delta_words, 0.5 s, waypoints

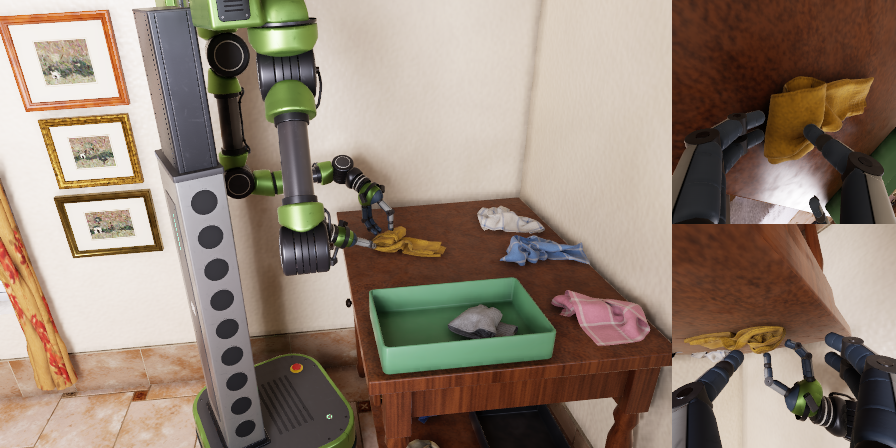R 24 718 1353, 41 56 72, -87 0 49, 89, tips 0 -54 145, 12 52 147, -12 53 146. L 114 736 1479, 34 90 -29, 69 -44 -58, 43, tips 0 31 146, 12 -29 147, -12 -29 147. Base. Camera 1542, -2 43 90, 100 5 0

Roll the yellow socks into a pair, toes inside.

R right 0 close 1t500500501i500500500m500500501 L right 1 down 17 near 1 tipnear 2 tipright 2 close 11t500493499i500504500m500505500 B500500500
